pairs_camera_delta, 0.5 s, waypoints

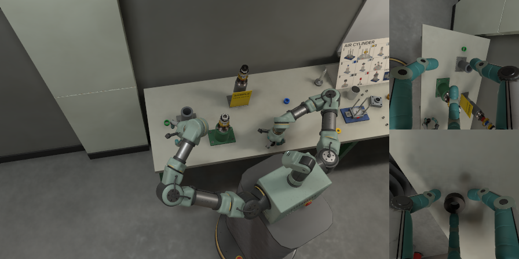R 446 76 2070, -2 47 88, 64 -67 37, 52, tips 0 -34 147, 29 17 146, -29 17 146. L -73 16 1666, -35 9 93, -68 -71 -19, 60, tips 0 38 147, 33 -19 147, -33 -19 147. Base. Camera 2692, 2 -47 -88

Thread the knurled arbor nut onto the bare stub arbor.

R: position x=+0 y=+0 z=+1 rotation rx=+0.0 ry=+0.0 rz=+0.1 grip=-11 thumb thumb_x=+0 thumb_y=+6 thumb_z=+0 index index_x=-6 index_y=-3 index_z=+1 middle middle_x=+4 middle_y=-2 middle_z=+0 | L: position x=+0 y=+0 z=+0 rotation rx=+0.1 ry=+0.0 rz=+0.0 grip=+1 thumb thumb_x=+0 thumb_y=+1 thumb_z=+0 index index_x=+1 index_y=+0 index_z=+0 middle middle_x=+0 middle_y=+0 middle_z=+0 | base forward=+0 left=+0 turn_left=+0.0
